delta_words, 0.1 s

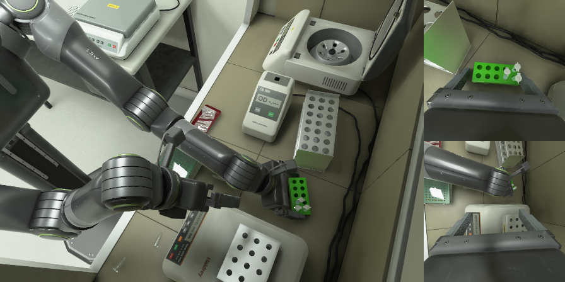R -55 557 190, 47 86 19, 85 -38 -36, 110. L 159 763 258, 69 72 -1, -2 0 -100, 110. Camera 782, -7 87 49, 100 9 0

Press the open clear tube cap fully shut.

R right 1 down 1 L down 1 tipaway 0 open 1
